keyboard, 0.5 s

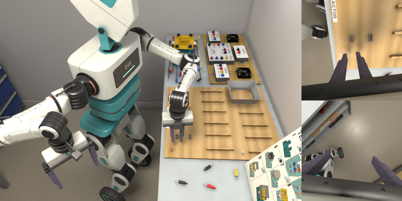R -301 764 446, 0 100 0, -79 0 -62, 128. L 65 934 707, 0 100 0, 100 0 2, 27. Base. Camera 993, -4 69 72, 100 6 0

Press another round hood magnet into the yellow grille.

B 0 0 -5.7
